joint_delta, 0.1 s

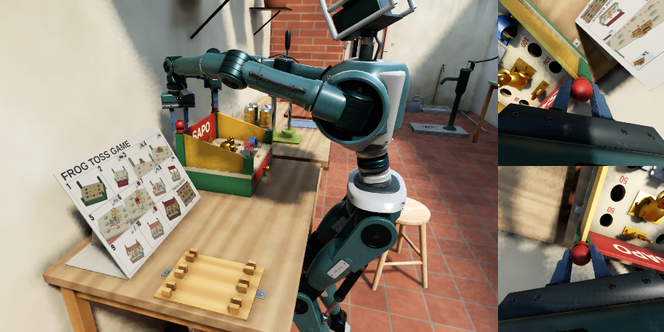R joints 95 21 -84 37 -93 98 163, 637 -258 247, 0 0 -100, -55 83 0, 31. L joints 107 1 -124 37 -53 84 154, 621 77 238, 1 -1 -100, 83 56 0, 32. Torso joints 408. Base. Camera 44 1018 563, 29 -87 -40, -95 -32 1

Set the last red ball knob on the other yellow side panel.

R503502501505500502504469 L510516497534495489513468 B500500500
